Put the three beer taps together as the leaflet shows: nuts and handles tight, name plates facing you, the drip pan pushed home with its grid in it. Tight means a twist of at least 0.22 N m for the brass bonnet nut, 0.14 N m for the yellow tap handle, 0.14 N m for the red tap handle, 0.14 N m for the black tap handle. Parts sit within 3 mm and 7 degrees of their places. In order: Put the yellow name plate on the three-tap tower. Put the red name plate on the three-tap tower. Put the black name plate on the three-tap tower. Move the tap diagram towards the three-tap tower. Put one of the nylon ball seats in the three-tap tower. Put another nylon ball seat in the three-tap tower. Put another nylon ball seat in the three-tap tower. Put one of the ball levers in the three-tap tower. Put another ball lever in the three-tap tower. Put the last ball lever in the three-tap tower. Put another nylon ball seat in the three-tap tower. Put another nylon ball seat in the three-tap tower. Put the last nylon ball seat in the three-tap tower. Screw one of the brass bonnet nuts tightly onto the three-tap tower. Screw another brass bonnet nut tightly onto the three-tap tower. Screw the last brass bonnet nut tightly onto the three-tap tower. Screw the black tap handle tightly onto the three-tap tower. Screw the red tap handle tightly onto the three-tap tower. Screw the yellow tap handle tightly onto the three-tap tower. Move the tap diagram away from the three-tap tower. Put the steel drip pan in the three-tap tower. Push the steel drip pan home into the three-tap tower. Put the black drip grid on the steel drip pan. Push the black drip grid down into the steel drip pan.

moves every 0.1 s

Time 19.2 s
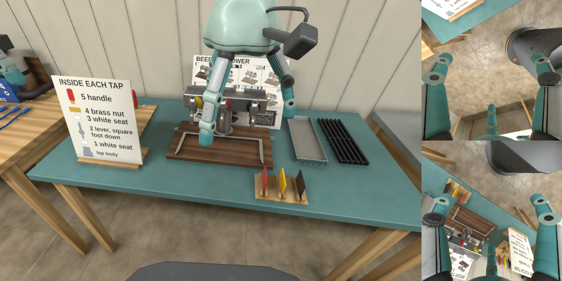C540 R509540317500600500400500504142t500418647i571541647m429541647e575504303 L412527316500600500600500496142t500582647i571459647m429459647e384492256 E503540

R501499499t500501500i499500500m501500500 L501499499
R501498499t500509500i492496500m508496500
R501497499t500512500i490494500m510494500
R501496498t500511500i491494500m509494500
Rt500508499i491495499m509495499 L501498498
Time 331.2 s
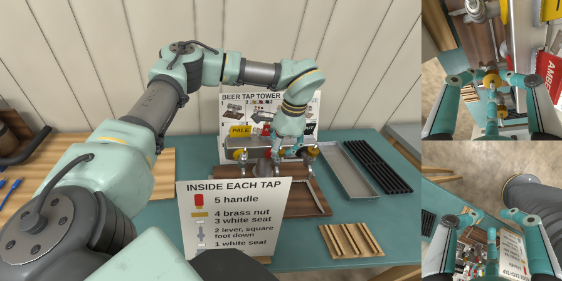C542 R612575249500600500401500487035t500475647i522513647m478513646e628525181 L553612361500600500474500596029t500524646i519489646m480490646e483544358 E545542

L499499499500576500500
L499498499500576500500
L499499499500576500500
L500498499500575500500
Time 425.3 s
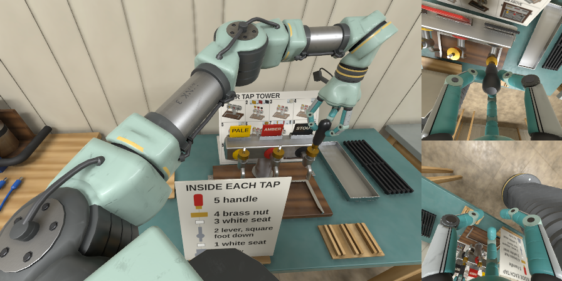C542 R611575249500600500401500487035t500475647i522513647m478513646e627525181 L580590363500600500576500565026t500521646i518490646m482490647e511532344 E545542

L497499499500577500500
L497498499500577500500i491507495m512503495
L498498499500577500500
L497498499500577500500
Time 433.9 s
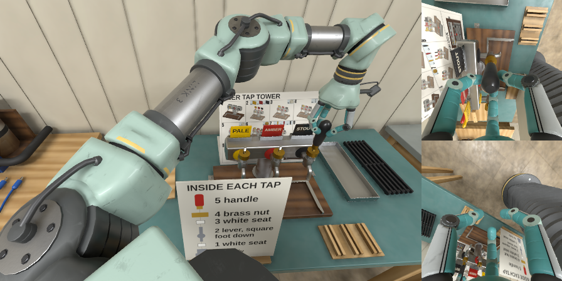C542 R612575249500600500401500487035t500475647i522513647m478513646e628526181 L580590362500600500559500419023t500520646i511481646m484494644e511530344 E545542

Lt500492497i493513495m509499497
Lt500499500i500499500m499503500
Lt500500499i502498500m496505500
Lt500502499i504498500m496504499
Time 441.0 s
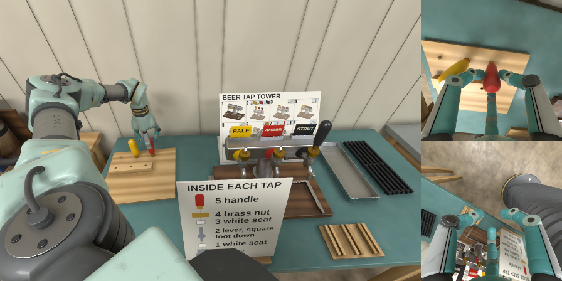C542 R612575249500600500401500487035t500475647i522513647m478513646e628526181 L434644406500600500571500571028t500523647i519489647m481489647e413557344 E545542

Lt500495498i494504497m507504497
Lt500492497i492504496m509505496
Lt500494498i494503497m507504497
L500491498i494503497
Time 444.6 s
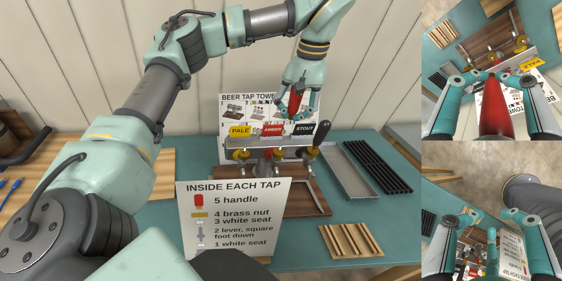C542 R611575249500600500401500487035t500475647i522513647m478513646e628525181 L553577361500600500400500493014t500515645i514493644m488493644e484532355 E545542

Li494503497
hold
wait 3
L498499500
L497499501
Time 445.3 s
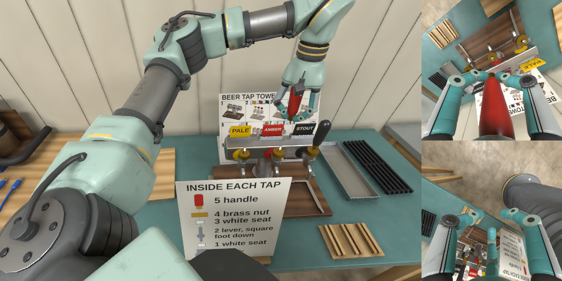C542 R612575249500600500401500487035t500475647i522513647m478513646e628525181 L553577361500600500400500493014t500515645i514493644m488493644e484533356 E545542

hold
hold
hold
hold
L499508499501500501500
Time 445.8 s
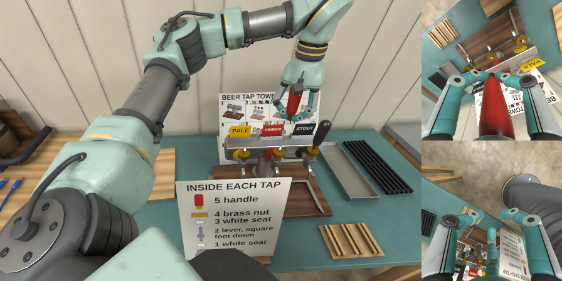C542 R612575249500600500401500487035t500475647i522513647m478513646e628525181 L553577361500600500400500493014t500515645i514493644m488493644e484533356 E545542

L499517499
L499526499501500502500i494503498
L499530499502500502500t501496498
L499531499502500502500t501496498
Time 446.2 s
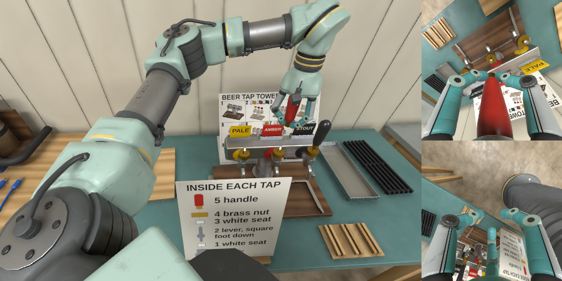C542 R612575249500600500401500487035t500475647i522513647m478513646e628525181 L553583361499600501400499493014t500515645i514493644m488493644e484537357 E545542

L499532499502500502500t501496498i493503497
L499529499502500502500t501497498
L499525499t501497498
L499516499501500501500t501497499
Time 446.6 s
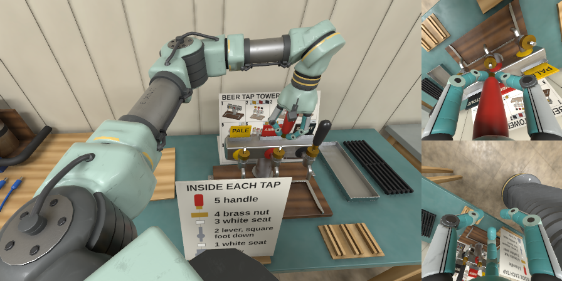C542 R612575249500600500401500487035t500475647i522513647m478513646e628525181 L553593361496600503400497493014t500515645i514493645m488493644e485542357 E545542

Lt501497499m505502498
Lt501497499
Lt501497498
Lt501497498
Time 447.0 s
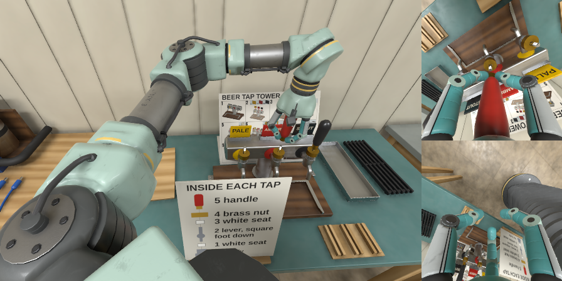C542 R611575249500600500401500487035t500475647i522513647m478513646e628525181 L553596361496600504400496493014t500515645i514493645m487493645e485544357 E545542

hold
L499502499t501497499
L499509499t501497499
L499515499t501497499
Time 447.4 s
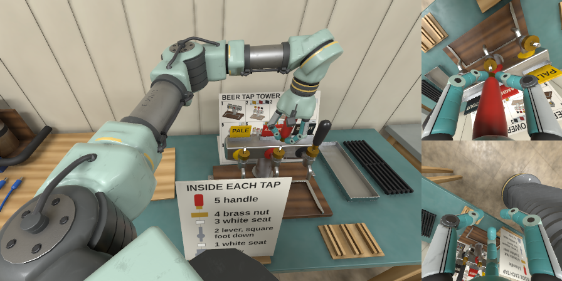C542 R612575249500600500401500487035t500475647i522513647m478513646e628525181 L553597361496600503400496493014t500515644i514493645m487493645e485544357 E545542

L499516499t501497499
L499515499t501497499i493504496
L499513499t501497499
L499510499
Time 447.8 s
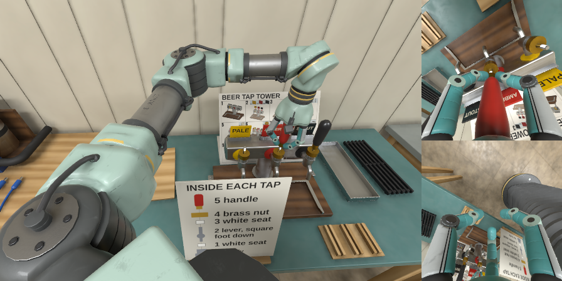C542 R612575249500600500401500487035t500475647i522513647m478513646e628525181 L553602361496600503400496493014t500516645i514493645m487493645e485548358 E545542

Lt501497498
Lt501497499
Lt501497499
Lt501497499
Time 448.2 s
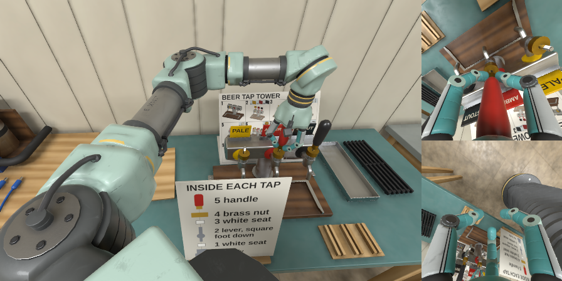C542 R611575249500600500401500487035t500475647i522513647m478513646e628525181 L553604361496600504400496493014t500516645i514493644m487493645e485549358 E545542

Lt501497498
L499499500t501497498
L499501500t501497499
L499502500t501498499i495502497m504501498
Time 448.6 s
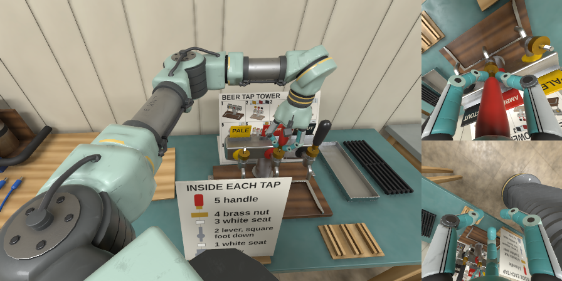C542 R612575249500600500401500487035t500475647i522513647m478513646e628525181 L553604361496600503400496493014t500516644i514493644m487493645e485549358 E545542

L499502499t500499500i498501499m501501499
Lt500501500i501500500m499500500
Lt500502500i502499500m498499500
Lt500503500i503498500m497498500
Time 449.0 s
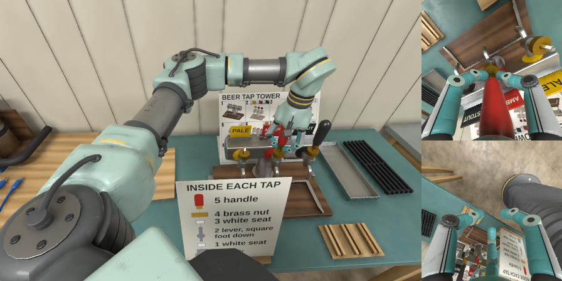C542 R612575249500600500401500487035t500475647i522513647m478513646e628525181 L553605361496600503400496493017t500518645i515493644m486493645e485549358 E545542

Lt500504500i504497500m496497500
Lt500510501i509494502m490493502
Lt500509501
Lt500508501i507495502m492495502
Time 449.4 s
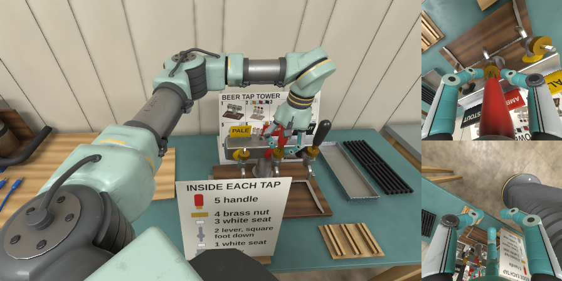C542 R612575249500600500401500487035t500475647i522513647m478513646e628525181 L553605361496600503400496493034t500526646i522488646m478488646e485550358 E545542

hold
L499497499
L499488499500500499500m499499500
L498477499499500498500
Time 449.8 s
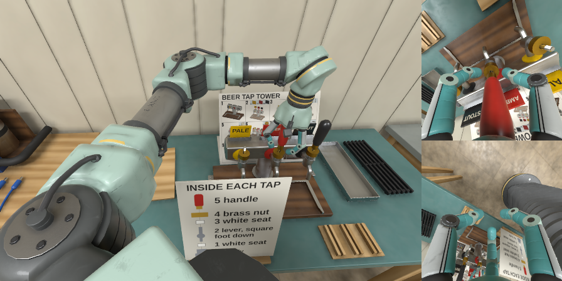C542 R612575249500600500401500487035t500475647i522513647m478513646e628525181 L553604361496600503400496493043t500530646i525485647m474486647e485549358 E545542

L498466499498500498500
L497461499497500497500
L498461500
L498466499498500498500
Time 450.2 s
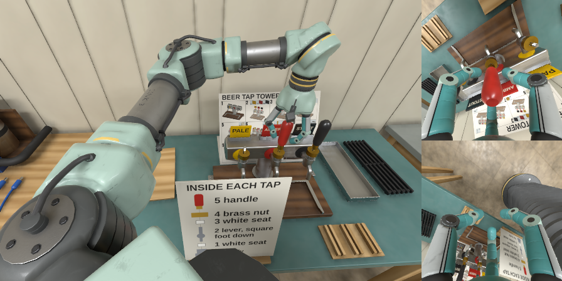C542 R612575249500600500401500487035t500475647i522513647m478513646e628525181 L553592361499600501400499493043t500530646i525485647m474485647e483543358 E545542

L499477499
L499487499499500499500
hold
hold
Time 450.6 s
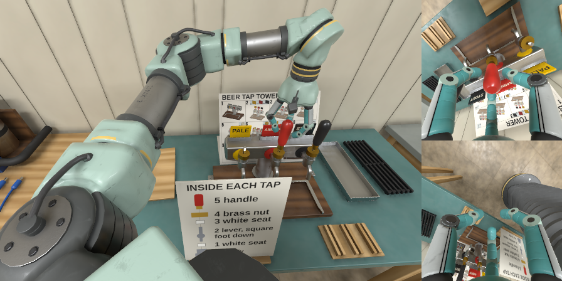C542 R612575249500600500401500487035t500475647i522513647m478513646e628525181 L553588361500600500400500493043t500530646i525485647m474485647e483540357 E545542

hold
Lt500497500i497502500m504502500
Lt500496500i496502500
Lt500496500i496502500m505502500
Lt500496500i496503500m505503500
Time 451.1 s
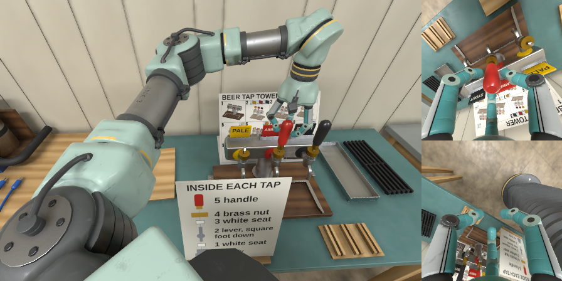C542 R612575249500600500401500487035t500475647i522513647m478513646e628525181 L553588361500600500400500493036t500526646i522487647m478487647e483540357 E545542

Lt500496500i496503500m504503500
Lt500496500i496503500m504503500
Lt500496500i496502500m505503500
Lt500501500i499500499m502501499
Lt500497498i495503497m506503497
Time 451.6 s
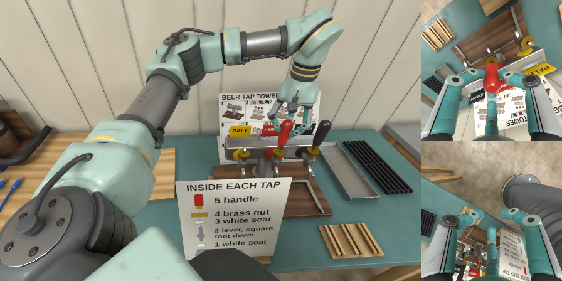C542 R612575249500600500401500487035t500475647i522513647m478513646e628525181 L553588361500600500400500493028t500522647i519489647m481489648e483540357 E545542

Lt500494497i490505495m510505495
hold
Lt500494498m509505496
hold
L498499499
L499499499500504500500t500494498i491505496
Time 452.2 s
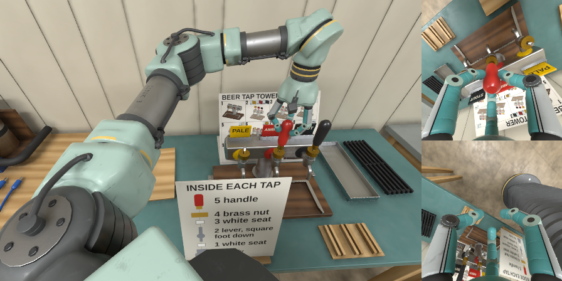C542 R611575249500600500401500487035t500475647i522513647m478513646e628525181 L553588361500600500400500493026t500522646i518490646m482490647e483540357 E545542

L499500499500522500500m510506495
L499499499500544500500
L498499499500561500500i491506496
L498499499500569500500t500493497m511505495
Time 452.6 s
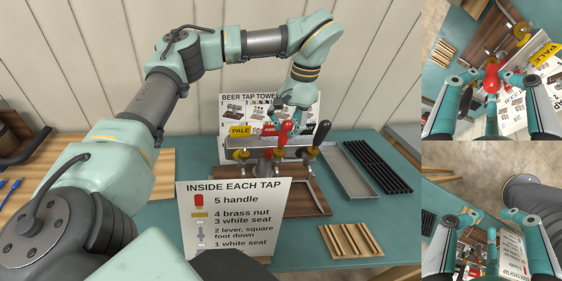C542 R612575249500600500401500487035t500475647i522513647m478513646e628525181 L553588361500600500407500537026t500522646i518490646m482490646e483539357 E545542

L498499499500572500500
L499499500500573500500
L499499500500573500500
L499499500500573500500
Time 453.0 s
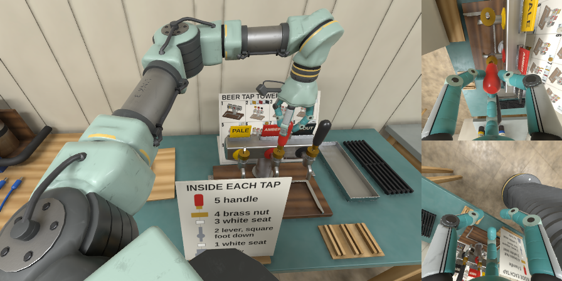C542 R612575249500600500401500487035t500475647i522513647m478513646e628525181 L553588361500600500452500588026t500521646i518490646m482490646e482535356 E545542

L499499499500573500500
L499499499500574499500
L499499499500574500500
L499499500500574500500
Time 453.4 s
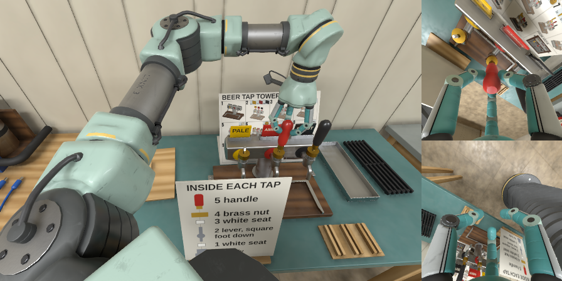C542 R612575249500600500401500487035t500475647i522513647m478513646e628525181 L553589361500600500529500596026t500521646i518490646m482490646e482532356 E545542

L499499500500573500500
L499499499500573500500
L499499499500573500500
L499499499500573500500
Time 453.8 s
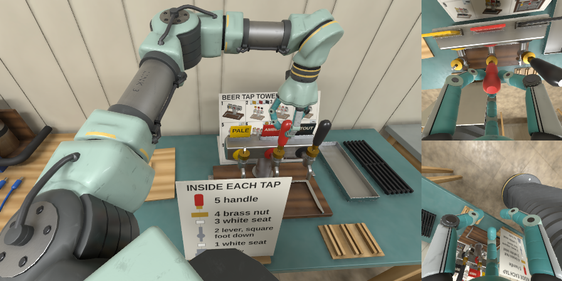C542 R612575249500600500401500487035t500475647i522513647m478513646e628525181 L553589361500600500589500546026t500521646i518490646m482490646e482529355 E545542

L499499500500573500500
L499499499500574500500
L499499499500574500500
L499499499499574500500
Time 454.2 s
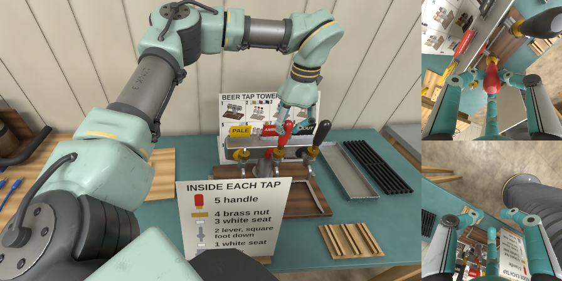C542 R612575249500600500401500487035t500475647i522513647m478513646e628525181 L553589361500600500595500468026t500521646i518490646m482490646e482527354 E545542

L499499499499573500500
L499498499499573500500
L499498499500573499500t500494498i491507496m511505495
L499498499500573499500
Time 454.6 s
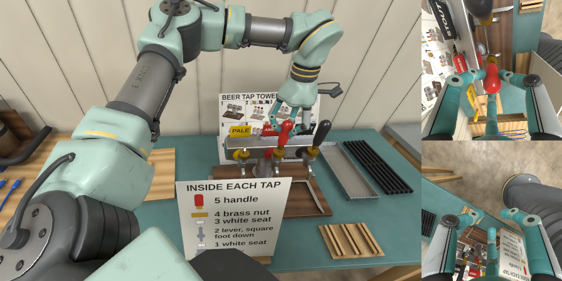C542 R612575249500600500401500487035t500475647i522513647m478513646e628525181 L553589361500600500535500406026t500521646i518490646m482490646e482525354 E545542

L499498499500573500500
L499499499500574500500
L499499499500574500500
L499498499500570500500
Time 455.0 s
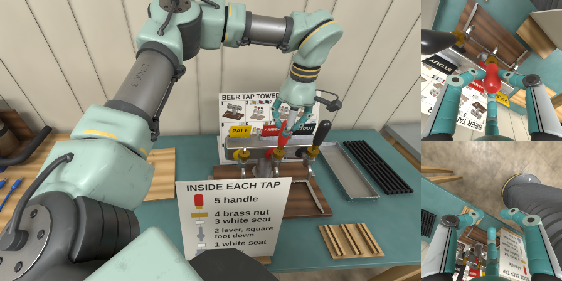C542 R612575249500600500401500487035t500475647i522513647m478513646e628525181 L553589361500600500457500410026t500522646i518490646m482490646e482524353 E545542

L499498499500551500500
L499498499500530500500
hold
hold
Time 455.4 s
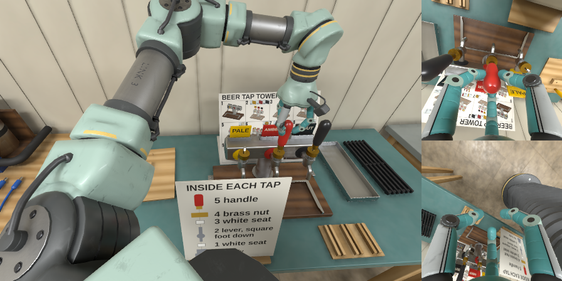C542 R611575249500600500401500487035t500475647i522513647m478513646e628525181 L553589361500600500429500430026t500522646i518490646m482490646e482523353 E545542

hold
hold
L498499499500503500500t500497499i495503498m506502498
L498499499500501500500t500499500i499500500m501500500
L498499499500483500500t500502500i501499500m499499500
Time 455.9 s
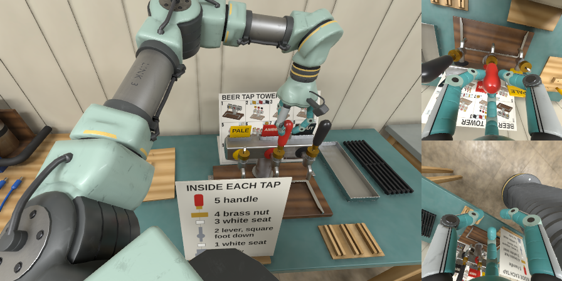C542 R611575249500600500401500487035t500475647i522513647m478513646e628525181 L553589361500600500427500432027t500522646i519490647m482490647e482523353 E545542

L498499499500460500500t500503500i503499500m498499500
L499499499500442500500t500503500m497499500
L499499499500433500500t500501500
L499499500500430500500i502499500m498499500
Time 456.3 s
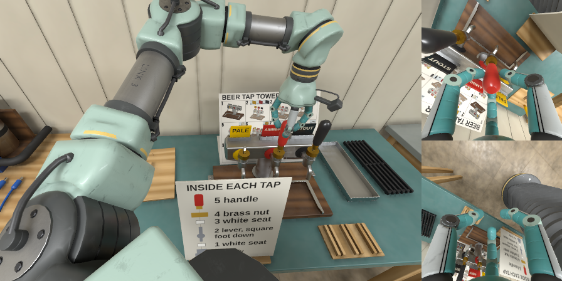C542 R612575249500600500401500487035t500475647i522513647m478513646e628525181 L553589361500600500469500405033t500525646i521489647m479488647e482524353 E545542

L498499500500428500500t500501500i502499500
L498498499500428500500i501499500m499499500
L498499499501428500500i501499500
L499499499500428500500
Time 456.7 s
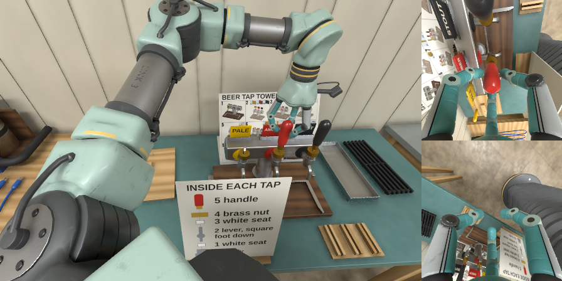C542 R612575249500600500401500487035t500475647i522513647m478513646e628525181 L553589361500600500553500415036t500526646i523487647m478487647e482525354 E545542

L499499499500428500500
L499499500500428500500
L499499500500428500500
L499499499500428500500
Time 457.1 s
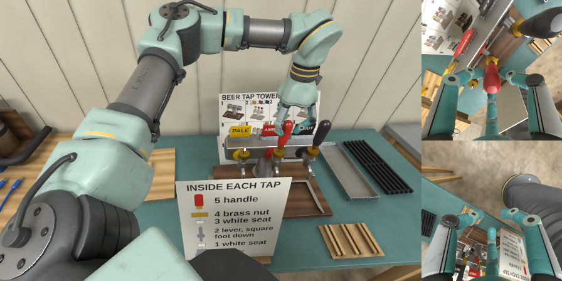C542 R612575249500600500401500487035t500475647i522513647m478513646e628525181 L553589361500600500597500478036t500526646i523487647m477487647e482527354 E545542

L499499499500428500500
L499498499500428500500
L499498499500428500500
L498499499500428500500
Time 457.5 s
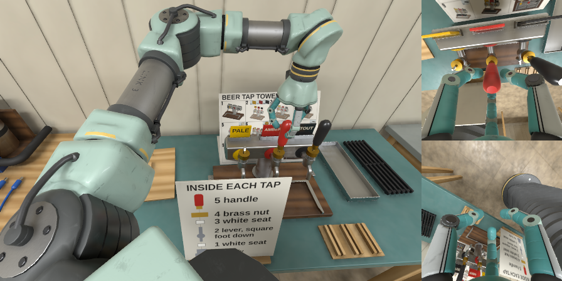C542 R612575249500600500401500487035t500475647i522513647m478513646e628525181 L553588361500600500585500553036t500526646i523487647m477487647e482529355 E545542

L499499499500428500500
L499499499500428500500
L499498499500428500500
L499499499500428500500
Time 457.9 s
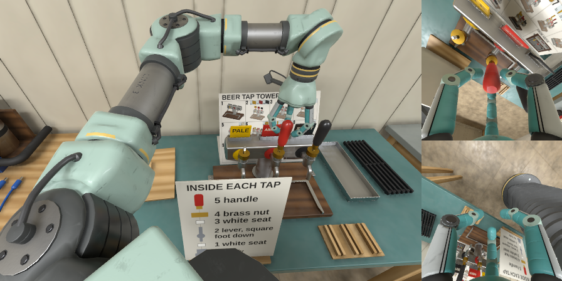C542 R612575249500600500401500487035t500475647i522513647m478513646e628525181 L553588361500600500523500597036t500526646i523487647m477487647e482531356 E545542

L499499499500428500500
L499499500500428500500
L498499499500428500500
L498499500500428500500e505513502
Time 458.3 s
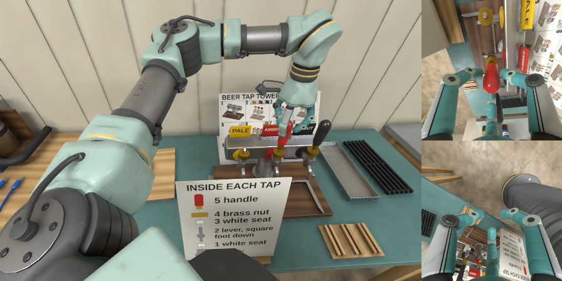C542 R612575249500600500401500487035t500475647i522513647m478513646e628525181 L553589361500600500447500585036t500526646i523487647m477487647e482534356 E545542

L498499499500428500500t500497501i496502500m504503500
L499499499500428500500t500496501i495502500m505503500
L499499499500428500500t500495500m505503500
L499499499500428500500t500494500i495502500
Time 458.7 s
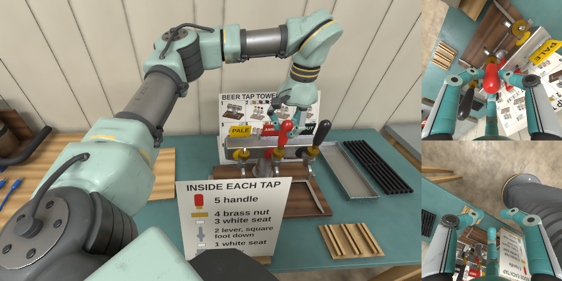C542 R612575249500600500401500487035t500475647i522513647m478513646e628525181 L553589361500600500403500523029t500522647i519489647m481488648e482538357 E545542

L499499499500436500500t500496500i495503500m501501499
L499499499500473500500t500497498i496502498m505503497
L499499499500517500500t500494497i492504496m510507496
L499499500500552500500m510507496
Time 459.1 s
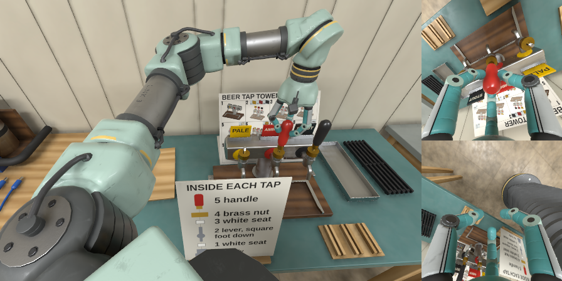C542 R612575249500600500401500487035t500475647i522513647m478513646e628525181 L553589361500600500400500498026t500521647i518489647m481489647e483540357 E545542

L499498500500569500500m509505496
L499498500500574500500
L499498499500576500500t500493497i492505496m510505495
L499498499500576500500t500492497i491505496m511506495
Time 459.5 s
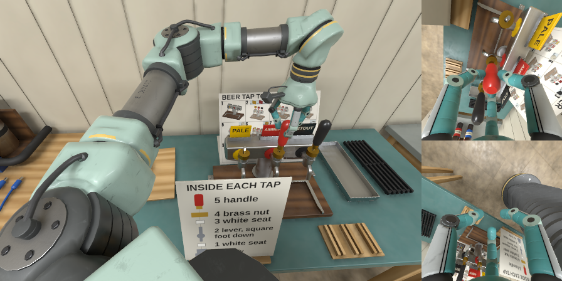C542 R612575249500600500401500487035t500475647i522513647m478513646e628525181 L553589361500600500429500570026t500521647i518490647m481490647e482536357 E545542

L499498499500576500500i490506495m512506494
L499498499500576500500t500492496
L499498499500577500500
L499498499500577500500m512506495
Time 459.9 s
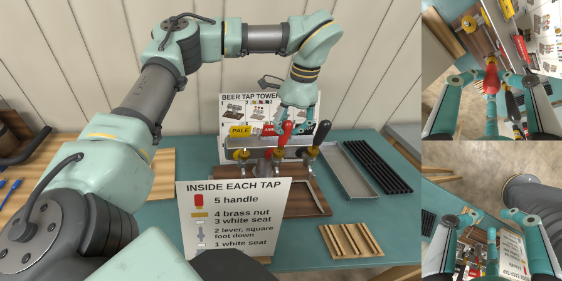C542 R612575249500600500401500487035t500475647i522513647m478513646e628525181 L553589361500600500504500600026t500521646i518490646m482490647e482533356 E545542

L499498499500577500500
L499498499500576500500
L499498499500576500500
L499498499500576500500
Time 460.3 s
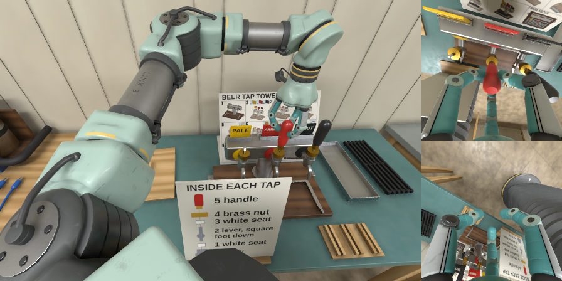C542 R611575249500600500401500487035t500475647i522513647m478513646e628525181 L553589361500600500576500565026t500521646i518490646m482490647e482530355 E545542

L499498499500577500500
L499498499500577500500
L499498499500577500500
L498498499500576500500
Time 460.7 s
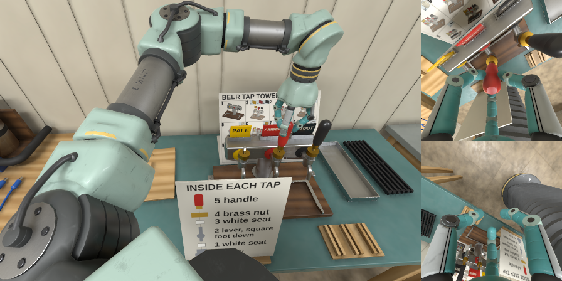C542 R611575249500600500401500487035t500475647i522513647m478513646e628525181 L553589361500600500599500487026t500521646i518490646m482490647e482528354 E545542

L498498499500576500500
L498498499500576500500
L498498499500577500500
L499498499500577500500
